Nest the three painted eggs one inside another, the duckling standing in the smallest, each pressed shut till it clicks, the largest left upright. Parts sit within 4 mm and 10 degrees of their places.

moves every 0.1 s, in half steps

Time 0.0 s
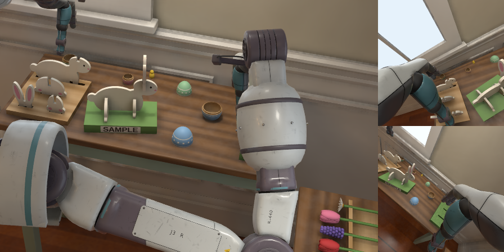C539 R545717543500600499503501600119t521486652i530630654m506630655e553740436 L425719611501600500497500400119t522514652i530370654m506370654e310684582

hold
R503500495 L503500497 B501500501
R507500484500502500500 L511500493500502500500 B502500504
R512500473500504500500 L520500487500504500500 B504500508
R516500461500506500500 L528500481500506500500 B506500512
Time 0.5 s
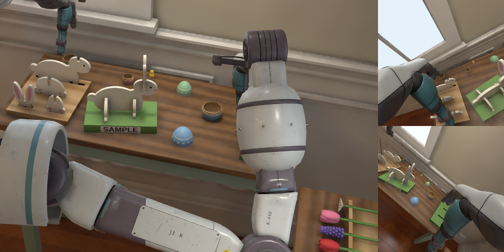C539 R545717543500600500504500600119t521486652i530630654m506630655e552742437 L426719611501600500497501400119t522514652i530370654m506370654e310684582

R521500450500506500500 L537500475500506500500 B508500515
R525502441500506500500 L543502472500508500500 B509500518
R527502432498508500500 L548500468500508500500 B510500520
R528500428498510500500 L551500463500508500500e542486503 B511500522
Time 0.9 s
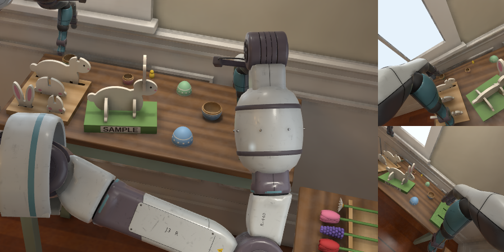C539 R545718542500600500504500600119t521486652i530630654m506630655e549748443 L426719611500600501496501400119t522514652i530370654m506370654e310683583

R528500428498510500500e483524461 L551498463500508500500 B511500522
R528500428498508500500 L551500463500510500500 B511501522
R527500430498508500500 L549500464500510498500 B511501521
R524498437500508500500 L544500469500508498500 B510500520
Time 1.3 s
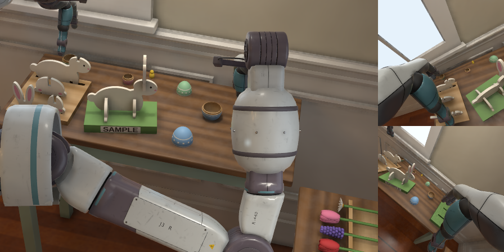C539 R545718542499600500504500600119t521486652i530630654m506630655e545753451 L426719611500600501496501400119t522514652i530370654m506370654e310681584

R523500447500508498500 L537502475498506500500 B509500517
R521500456 L532500478498506500500 B507500514
R515500468498504500500 L525498482500504500500 B505500510
R506498480 L512498489 B503500506
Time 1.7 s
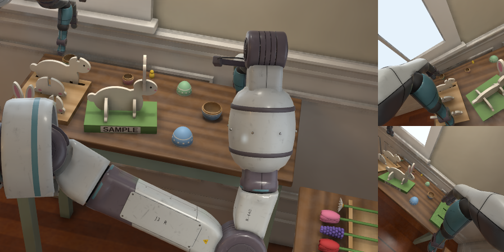C539 R545718543500600500504500600119t521486652i530630654m506630655e543757457 L426719611501600500496500400119t522514652i530370654m506370654e310681585

R502500491 L505500495
hold
hold
hold
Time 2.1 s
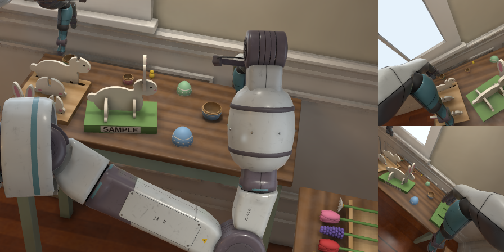C539 R545718543500600499504501600119t521486652i530630654m506630655e543757457 L426719611501600500497500400119t522514652i530370654m506370654e310681585

hold
hold
Ri499500500m500497500
Ri497500500m500476497
Ri494500500m501442479
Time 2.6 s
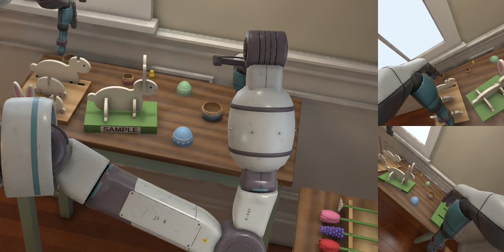C539 R545718543500600499504501600114t521486652i528629653m506613653e543757457 L426719611501600500497500400119t522514652i530370654m506370654e310681585

Ri493500499m502433450
Rm502455446
Rm502484463
Rm501497486
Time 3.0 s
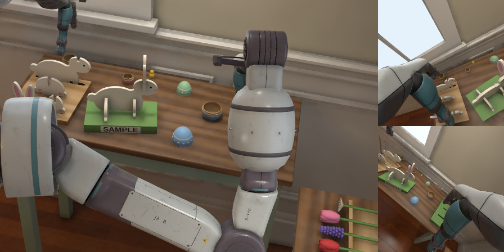C539 R545718543500600499504501600083t521486652i522626654m508555595e543757457 L426719611501600500497500400119t522514652i530370654m506370654e310681585

Rm500499495
Ri499499500
R494504518502496500500t500504501i499495500m500500499e501486485 L483496498500498500500
R483512541501490498500t500507501i500493500e502472473 L460490495
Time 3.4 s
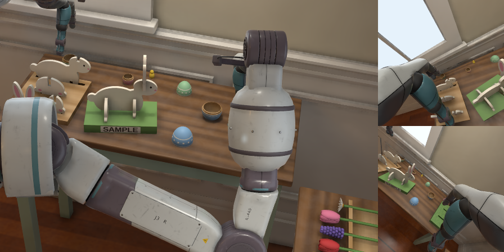C539 R545718544500600500503500600080t521487652i521621655m508554593e543756456 L425719611500600500497500400119t522514652i530370654m506370654e309681585

R468520567503484495500t500510501i500493499e506458472 L428484490500494500500e433466475
R459526588505478495500t500510501i500494499e509466496 L407482489500490500500e415454462
R455532597507474494500t500510500i500493499e513480522 L398488487500488500500e409472464
R456534601509470494500t500511500i500492500e512488536 L405496487498490500500e415496468
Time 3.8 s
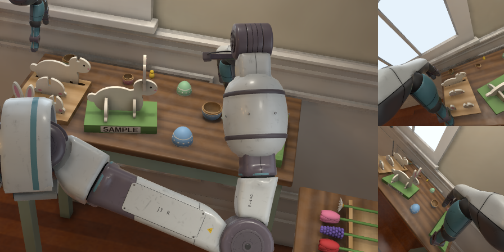C539 R536724563504600503486498599060t522502653i521610655m508554593e545749455 L405716608501600501504501400119t522514652i530370654m506370654e293675579

R456536601509468494500t500511500i500490496 L426510491498492500500
R455534599508466492500t500509498i501490490e514496552 L454520494
R457534596510464491500t500509492i502490485 L477520497
R457536596510464491500t502510485i503491485
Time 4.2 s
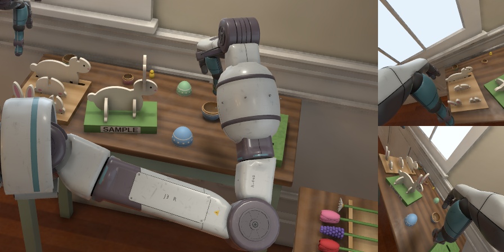C539 R527731583508599509462495592038t522516649i523595641m508554593e548746466 L396719607501600501506501400119t522514652i530370654m506370654e282677576

R456536594511464493500t502510483i502491491 L500502500
R455534590511464493500t502507488i502491496
R457534588510462491500t501507494i501494499
R457536588510462491500t500508498i501495500
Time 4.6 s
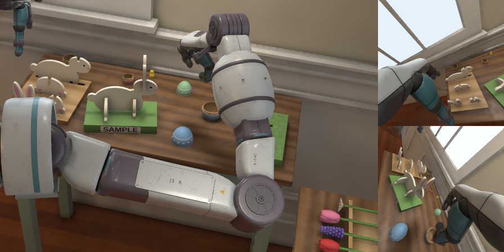C539 R518738602510598517439492579023t524526634i525585635m508554593e551741477 L396719607501600501506501400119t522514652i530370654m506370654e283677576

R457536588510464491500t500509499i501495500e510460553
R459536588510464491500t500507500i500496500e509452557
R456536586510462491500t500502500
R456538586511462493500t500501500
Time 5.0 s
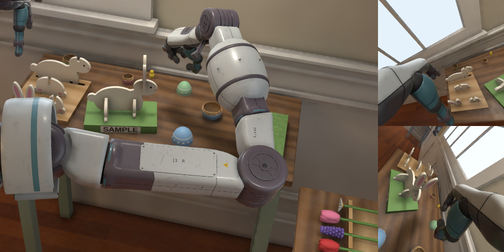C539 R509746620510596525420493559014t524533633i526581635m508554593e553732490 L396719607500600501506501400119t522514652i530370654m506370654e283678576

R455538589511464493500t500501500
R455540590510464491500t500499500i500499500
R451542591510464491500t501503499i501495499m500500498
R451544591508464492500t500502500i500499500m500500501
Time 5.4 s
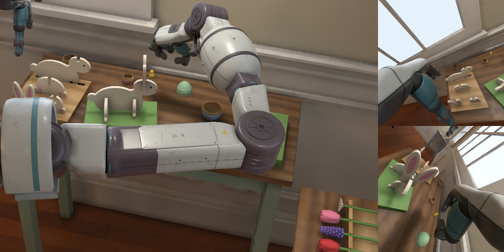C539 R500754639507594533407494536011t524535633i526578635m508554592e552720506 L396719607500600501506501400119t522514652i530370654m506370654e283677576

R451544591508466492500t500503499i500498499m500499500
R451546591508468492500t500501500i500502500m500500501
R451550589509470494500
R451552587509472494500e461466599
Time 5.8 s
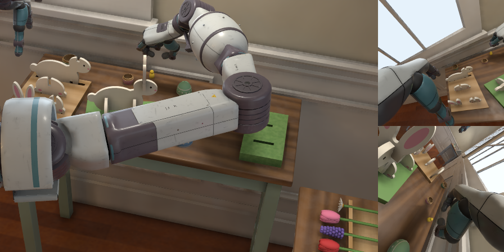C539 R490764658503592539401498514010t524537633i526579635m508554593e546708527 L396719607500600501506501400119t522514652i530370654m506370654e283677576

R459554573507476494500
R469554552505482495500
R484538528503490497500
R492516510
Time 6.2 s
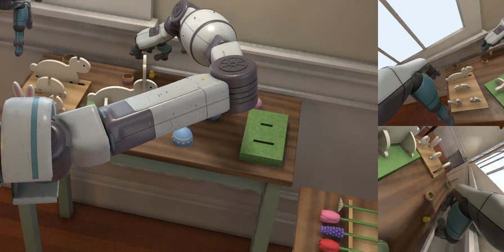C539 R484773668502591541400500503010t524537633i526580635m508554593e539705542 L396719607500600500506500400119t522514652i530370654m506370654e283677576

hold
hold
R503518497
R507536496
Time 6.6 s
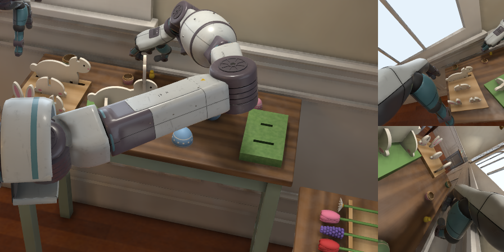C539 R485775667502591542400500503010t524537633i526580635m508554593e539706542 L396719607501600501506501400119t522514652i530370654m506370654e283677576

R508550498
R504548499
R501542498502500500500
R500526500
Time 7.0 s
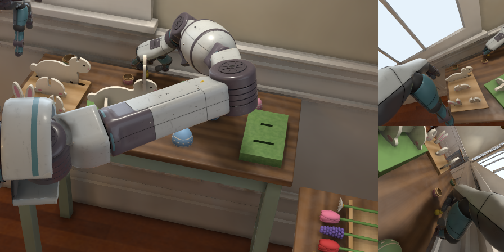C539 R486784667502591542400500503010t524537633i526580635m508554593e539708542 L396719607501600501506500400119t522514652i530370654m506370654e282677576

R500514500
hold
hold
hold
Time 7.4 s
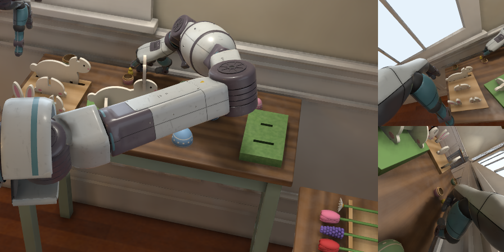C539 R486786667502590543400500503010t524537633i526580635m508554593e539708542 L396719607501600501506500400119t522514652i530370654m506370654e282677576

hold
R500480500
R500458498
R496440493
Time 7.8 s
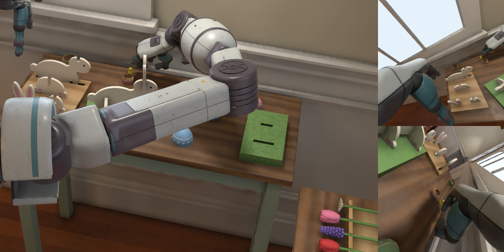C539 R485780667502590543400500503010t524537633i526580635m508554593e540707542 L396719607501600500506500400119t522514652i530370654m506370654e282677576

R496438484
R493446471
R489460460
R489482461
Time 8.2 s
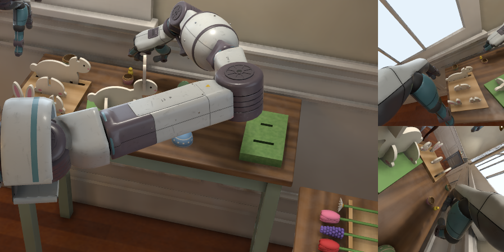C539 R484770660502590543400500504010t524537633i526580635m508554593e542706536 L396719607501600500506500400119t522514652i530370654m506370654e282677576

R491500471
R496508484
R497504495
hold
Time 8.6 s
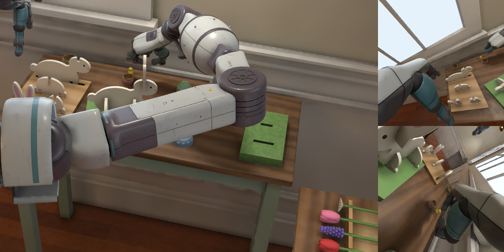C539 R483771657502590543400500504010t524537633i526580635m508554593e544707532 L396719607501600500506500400119t522514652i530370654m506370654e282677576

hold
R497484486
R493468469
R487450452
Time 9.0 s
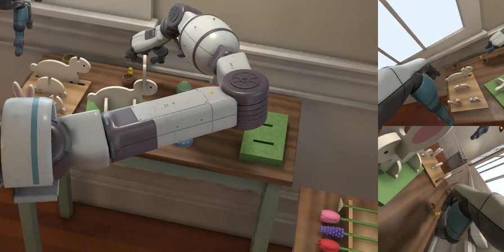C539 R482766653502590543400500504010t524537633i526580635m508554593e545707530 L396719607501600500506500400119t522514652i530370654m506370654e282677576

R484444440
R483442436
R484452440
R488474456
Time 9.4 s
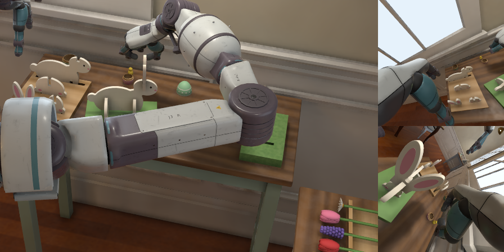C539 R478755641502590543400500504010t524537633i526580635m508554593e549711520 L396719607501600500506500400119t522514652i530370654m506370654e282677576

R491494471
R495504487
hold
hold
